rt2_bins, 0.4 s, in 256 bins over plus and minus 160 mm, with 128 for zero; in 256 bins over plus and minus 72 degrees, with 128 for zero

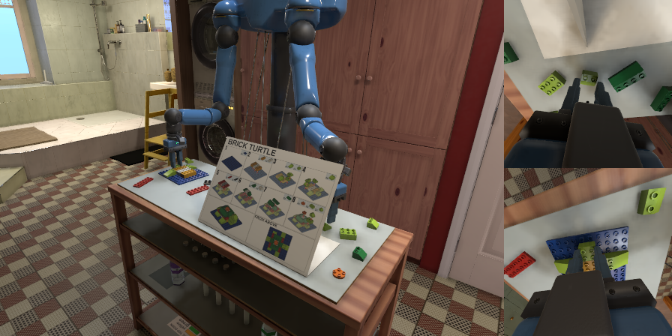R 470 -177 46, 2 0 -100, -100 9 -2, 25. L 456 588 53, 0 0 -100, -31 -95 0, 30. Base. Camera 1271 968 554, -71 -60 -36, -65 76 0

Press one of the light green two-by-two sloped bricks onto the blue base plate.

0 128 128 132 128 128 128 219 129 127 119 128 128 128 172 128 128 128
